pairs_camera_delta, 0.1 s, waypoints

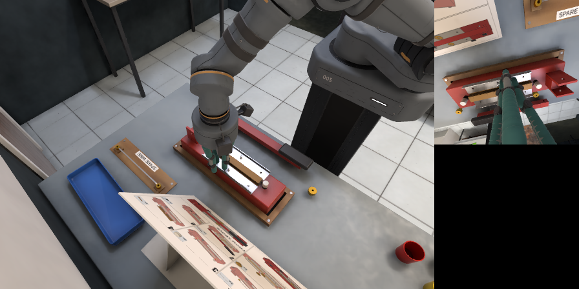R 3 55 693, 4 59 80, -97 -16 17, 19. Base. Camera 665, -3 -59 -80

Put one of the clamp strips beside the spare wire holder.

position x=+0 y=+1 z=+1 rotation rx=+0.0 ry=-0.1 rz=+0.0 grip=-19 | base forward=+0 left=+1 turn_left=+0.0
